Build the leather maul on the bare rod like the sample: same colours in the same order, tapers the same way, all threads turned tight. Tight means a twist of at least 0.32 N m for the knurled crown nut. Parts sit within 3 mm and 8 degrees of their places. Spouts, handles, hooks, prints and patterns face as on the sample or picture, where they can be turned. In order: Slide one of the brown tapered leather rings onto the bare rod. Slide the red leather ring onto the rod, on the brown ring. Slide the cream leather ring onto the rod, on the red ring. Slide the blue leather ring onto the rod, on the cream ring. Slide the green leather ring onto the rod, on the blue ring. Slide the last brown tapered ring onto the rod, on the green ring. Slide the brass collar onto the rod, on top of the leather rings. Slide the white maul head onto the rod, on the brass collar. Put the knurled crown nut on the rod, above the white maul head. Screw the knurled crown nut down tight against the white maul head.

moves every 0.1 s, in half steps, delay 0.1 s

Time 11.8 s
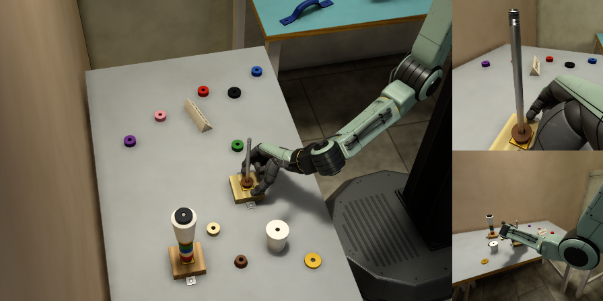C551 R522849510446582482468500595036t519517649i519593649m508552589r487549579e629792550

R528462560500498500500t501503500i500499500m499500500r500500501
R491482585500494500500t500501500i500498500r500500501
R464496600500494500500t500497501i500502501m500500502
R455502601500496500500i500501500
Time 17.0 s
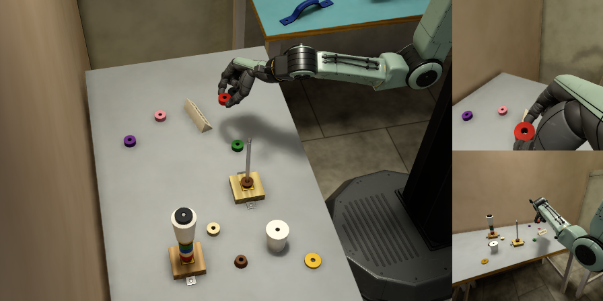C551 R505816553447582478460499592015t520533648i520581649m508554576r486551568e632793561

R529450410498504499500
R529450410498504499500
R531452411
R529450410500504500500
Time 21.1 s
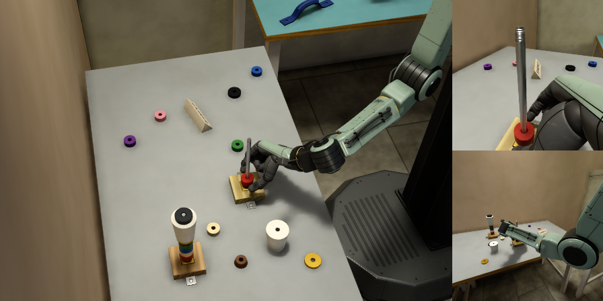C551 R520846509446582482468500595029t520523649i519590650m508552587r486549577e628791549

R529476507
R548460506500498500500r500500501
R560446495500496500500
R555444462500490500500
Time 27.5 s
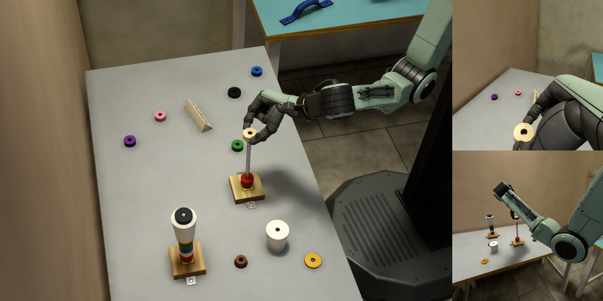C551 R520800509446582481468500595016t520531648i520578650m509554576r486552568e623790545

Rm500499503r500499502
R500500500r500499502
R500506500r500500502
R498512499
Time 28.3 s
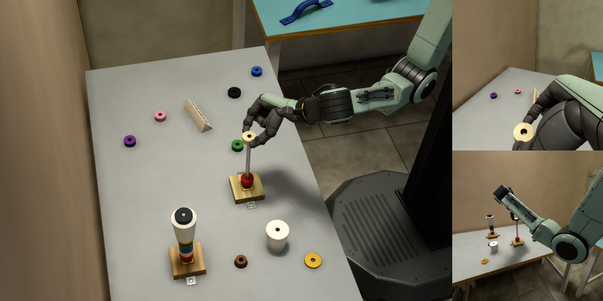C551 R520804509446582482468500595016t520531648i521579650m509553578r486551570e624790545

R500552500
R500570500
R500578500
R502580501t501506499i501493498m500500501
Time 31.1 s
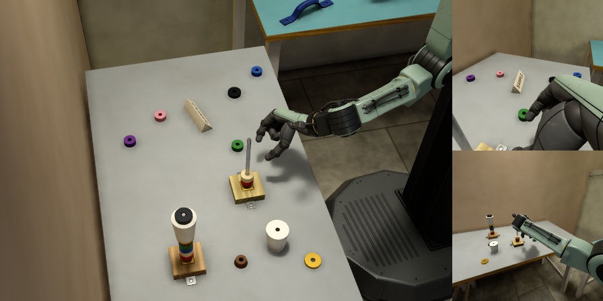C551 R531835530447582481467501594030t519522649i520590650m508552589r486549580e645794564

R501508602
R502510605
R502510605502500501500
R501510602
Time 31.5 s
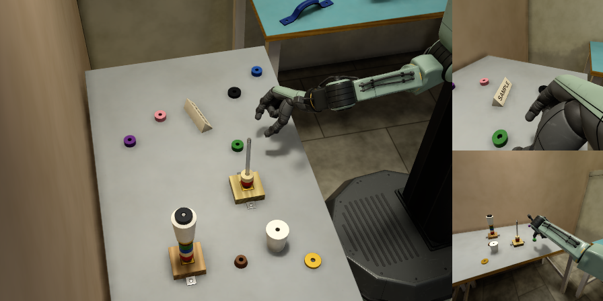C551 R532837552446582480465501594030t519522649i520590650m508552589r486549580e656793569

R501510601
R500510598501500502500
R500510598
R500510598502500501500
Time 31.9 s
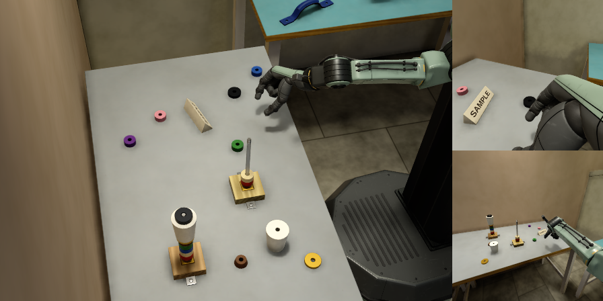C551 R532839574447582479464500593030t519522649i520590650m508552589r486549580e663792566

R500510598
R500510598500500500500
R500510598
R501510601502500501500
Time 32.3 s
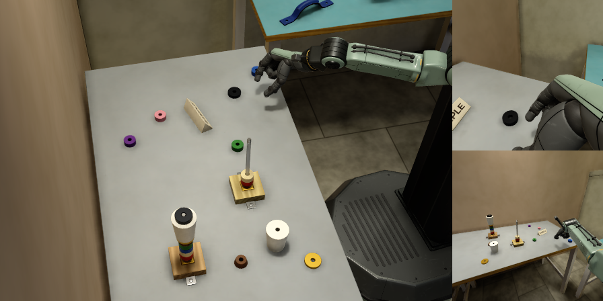C551 R533842596447582478463501593030t519522649i520590650m508552589r486549580e661793561

R500512604
R499514600
R500520590502500499500
R501526567
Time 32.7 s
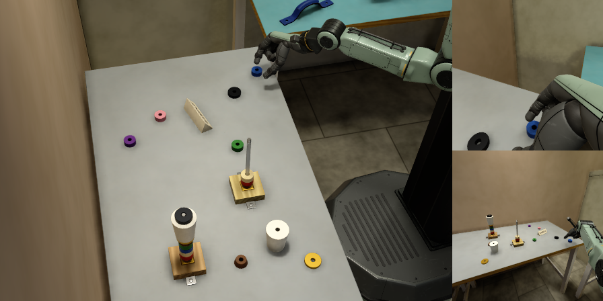C551 R533844618446582478462500593030t519522649i520590650m508552590r486549580e653794560

R501528538
R500520513
R501508502
R500502500500500500500
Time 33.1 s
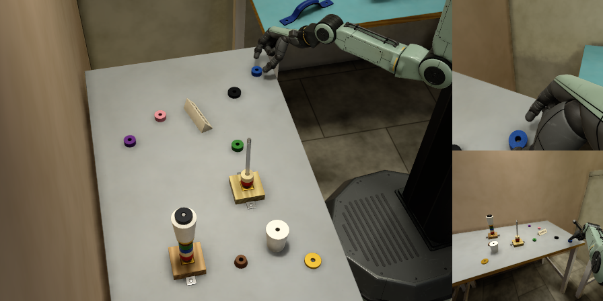C551 R534849627447582478462500593030t519522649i520590650m508552590r486549580e648794563

hold
hold
R498500499
R495508496
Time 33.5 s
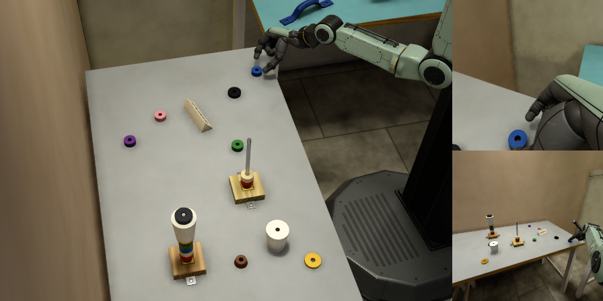C551 R534850627447582478462500593030t519522649i520590650m508552590r486549580e648794563

R491516495
R489522497
R489526497t500502500i500497500
R490524497t500505500i500494500
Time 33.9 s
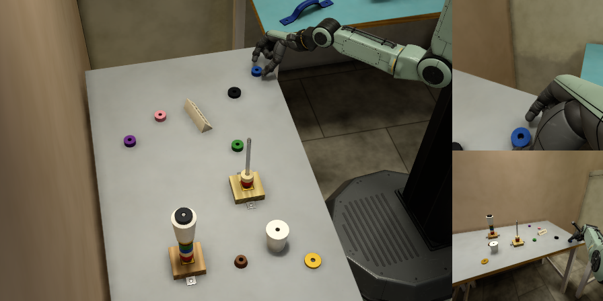C551 R532853627447582478462500593030t519522649i520590650m508552590r486549580e647794564

R497518497t500508500i500491500
R501510498t500510500i501489500
Rt500510500i501493500
Rt499507500
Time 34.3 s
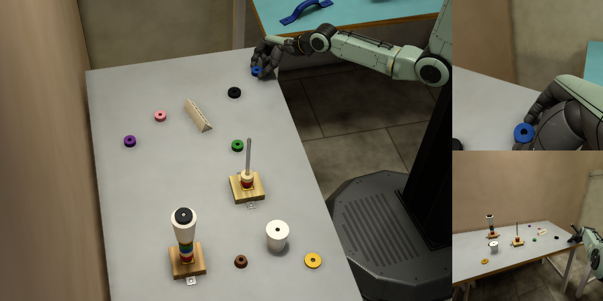C551 R531856626447582478462500593018t520529649i520581651m508552590r486549580e645794565

Rt499502499i500494498m500500499r500500499
Rt499506498i501489497m500500497r500500496
Rt500510497i502486496m500500496
R500500500i502488497m500500496r500500496
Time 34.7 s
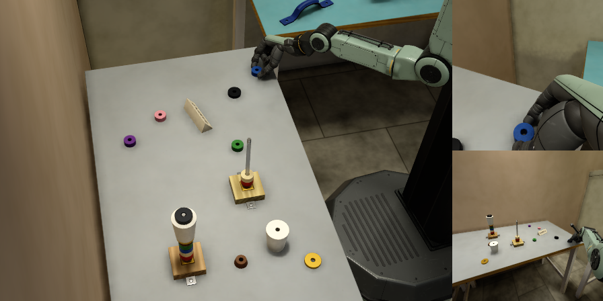C551 R531856626447582478462500593016t520530649i520579650m508552588r486549578e645794565

R500488500t500512497i502488497m500500496r500500497
R501468496t499509498i501492498m500500496r500500497
R498444485t500505499i501494499m500500496r500501497
R497428468i500494499m500500496r500501497
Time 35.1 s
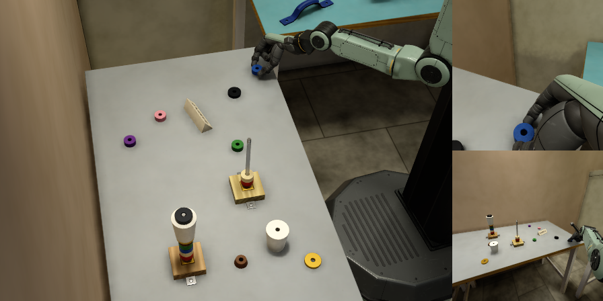C551 R531855626447582478462500593016t520530649i521578650m508553584r486549574e646794564

R494428442t501506499m500501497
R494442417500502500500t501508498i501492498r500501498
R493450406t500509498i501491498m500501498r500501498
R493454404t500510498i501490497r500501498
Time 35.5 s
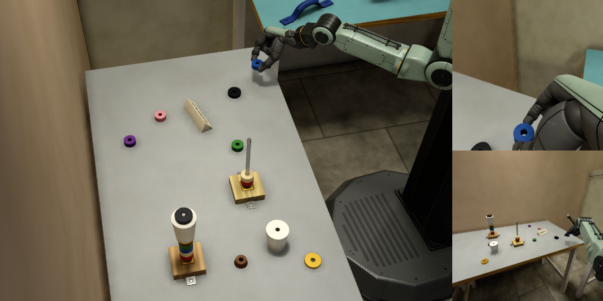C551 R530839614447582479463500593017t520530649i520578650m508553579r486550570e652794561

R491456403t501511498i502489497m500500498r500501498
R492458402498500501500t501512498i502488497
R490456401m500500499
R490456401498500499500
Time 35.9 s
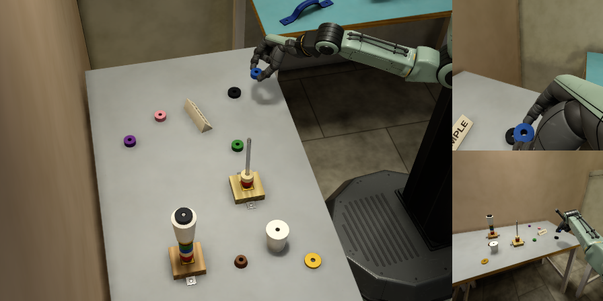C551 R528829593446582480464499593017t520530649i521578650m508554577r486552568e657793562

R492456402
R492458402498500499500
R490458401
R490456401
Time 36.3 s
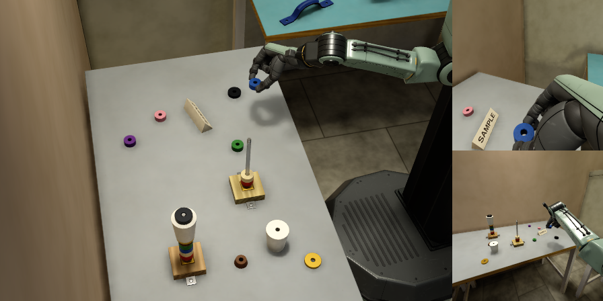C551 R526819572446582481466499594016t520530649i521578650m508554576r486552568e654794566

R490456401
R490458401498500499500
R490456399
R492456400
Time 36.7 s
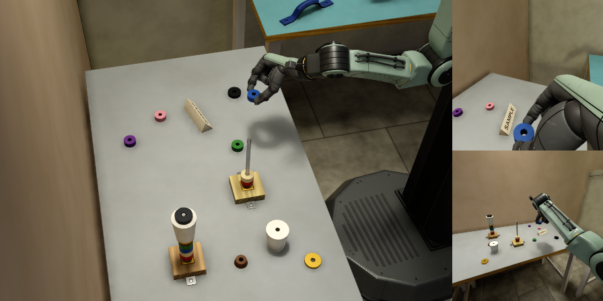C551 R524809551445582481467499594016t520530649i521578650m508554576r486552568e644794564

R492458402501500498500
R490458401
R490458399
R491466403499500498500
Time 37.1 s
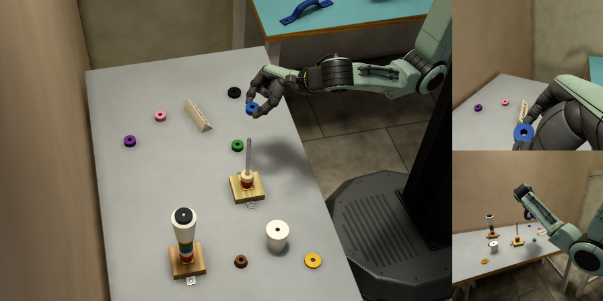C551 R522799529445582482468499595016t520530649i521578650m508554576r486552568e631793555

R492486416
R495508434
R497524462
R498530487t502510498i501490498
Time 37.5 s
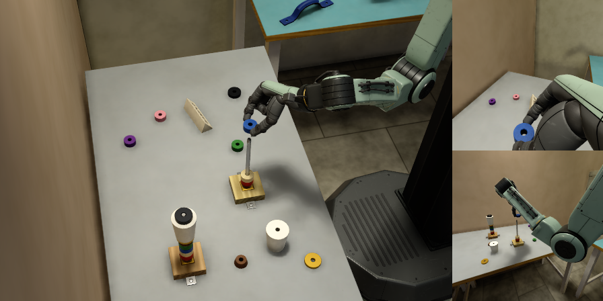C551 R520796511446582482468499595016t520530649i521578650m508554576r486552568e623789544

R500520500t502509498i501491498
Rt501506499i501495499
R500500500m500500502r500499501
Rr500499502
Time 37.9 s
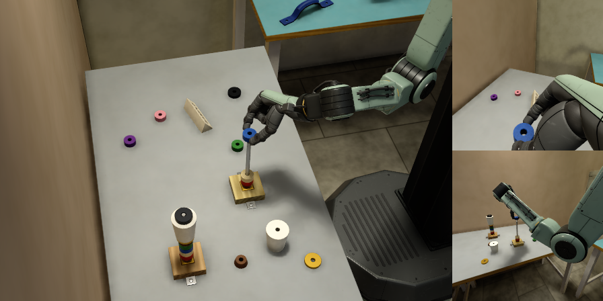C551 R520800509446582482468500595017t521530649i520578650m508554576r486552568e623790545

Ri500494499m500499502r500499502
R499506502
R499512502
R500516500
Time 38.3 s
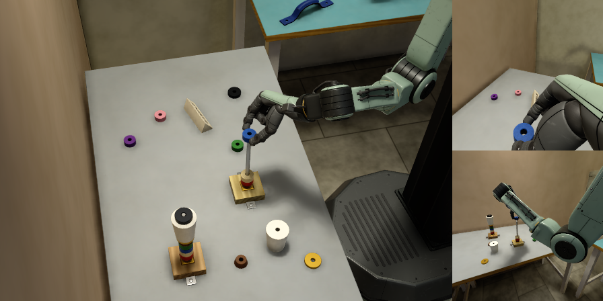C551 R520801509446582482468500595016t521530649i520579651m508553578r486550570e623790545

R500518500
R500530500
R500542500
R500562500
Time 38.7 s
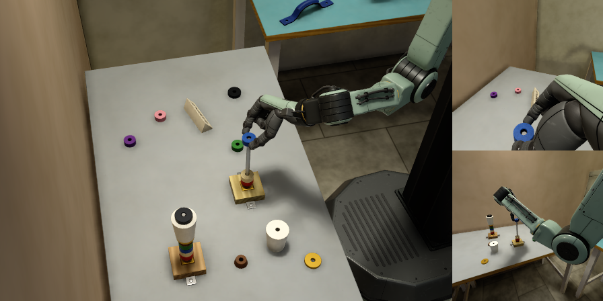C551 R520806509446582482468500595016t521530649i520579651m508553578r486550570e625790546

R500580500
R500588500t499506499i501493498m500500501r500500501
R502588501t499507499i501491498
R502580501t500508498i501490498m500501499r500501499
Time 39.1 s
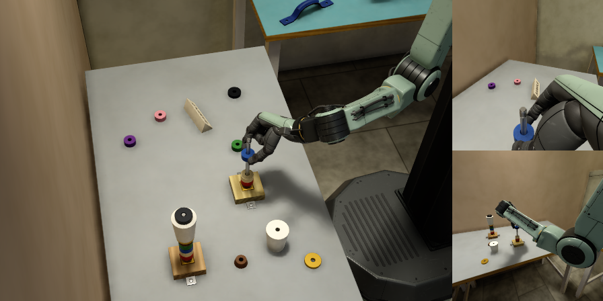C551 R520822509446582482468500595016t521530649i520579651m508553579r486550570e627791548

R500568500t501507498i501493498
R500546500t500502499i500498499m500500499r500500499
R500526500t500499500i500501500m500499501r500499501
R500510500
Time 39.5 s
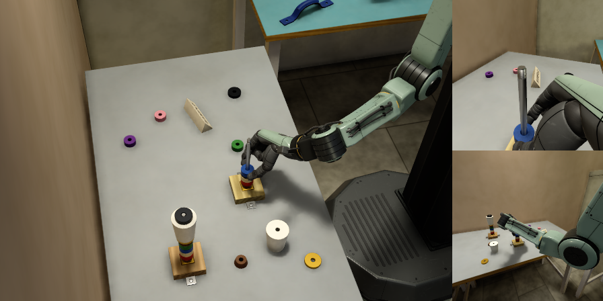C551 R520837509446582482468500595017t520530648i520579650m508553578r486551569e628791549

R502502501500500500500t500499500i500501500
Rt500499500i500501500
R500500500t500496500i499503500
Rt500494500i499508499m500500503r500499503
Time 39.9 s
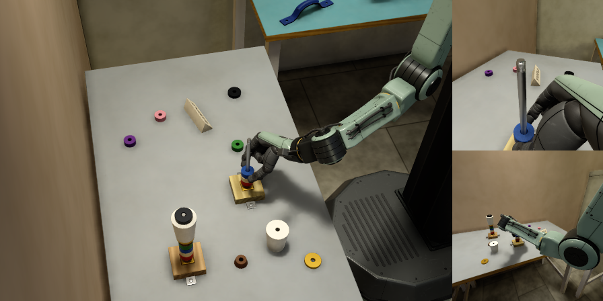C551 R520838509446582482468500595019t520528649i520581650m508552579r486550570e628791549

Rt500492500i499509499m500501505r500499506
Rt500496500i500506500m500499506r500499506
Rt500499500m500500507r500499505
R504496501
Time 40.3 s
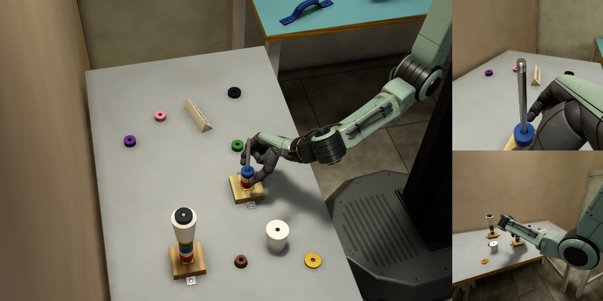C551 R520838509446582482468500595031t520521649i519590650m508552584r487549576e628791549

R511490505m500501503r500500502
R526480512
R541468523m500500501r500500501
R539470539500496500500
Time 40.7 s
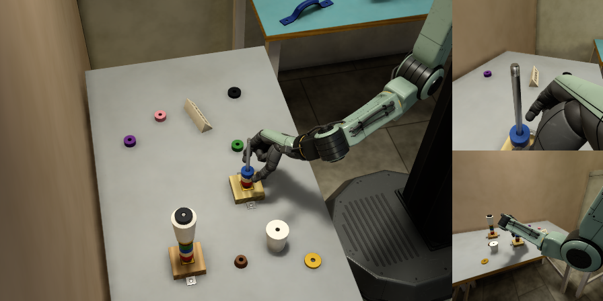C551 R523836510446582482468500595031t520522649i520590650m508553589r487548579e631792551

R514494565500488500500
R487516584500482500500
R471530590500482500500
R465534588499482502500
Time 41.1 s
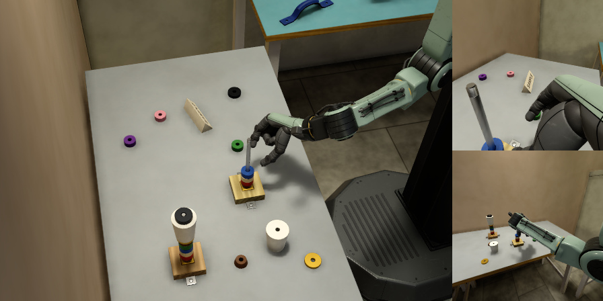C551 R527834523448582477460500592031t520522649i520590650m508552589r487548580e641794561

R466536586499482502500
R469538583499484502500
R471540575501486502500
R477540558501488502500
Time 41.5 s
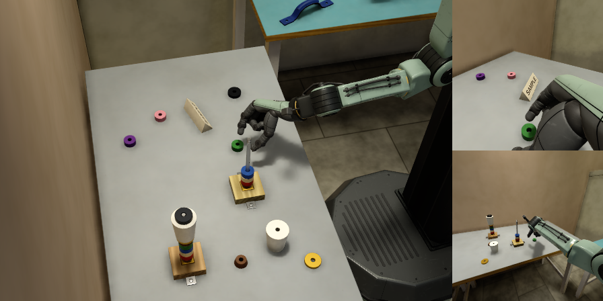C551 R520842541451582469448501585031t520522649i520590650m508552589r487548580e647794565

R486536533
R494528513500498500500
hold
R499502502
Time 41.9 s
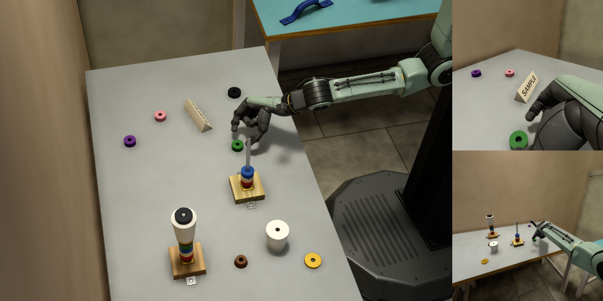C551 R517849550453582467443500582030t520522649i520590650m508552589r487548580e647794565

hold
hold
R495508496
R492518493
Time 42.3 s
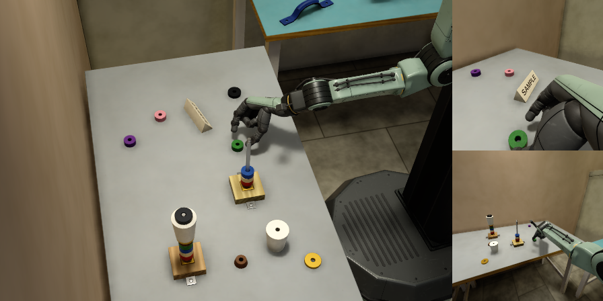C551 R517850550453582467443500582030t520522649i520590650m508552589r487548580e647794565

R490524493
R490526493t500502500i500497500
R493524496t500505500i500494500
R497518497t499508500i500491500
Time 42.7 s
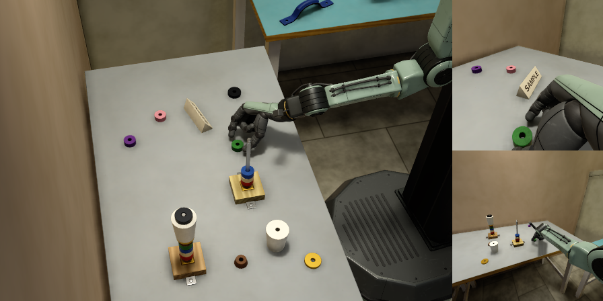C551 R514854548453582467443500582030t520522649i520590650m508552589r487548580e644794564

Rt500510500i501490500
R502504501t499510500i501489500
Rt499510500i500494500
Rt499502499i500496498
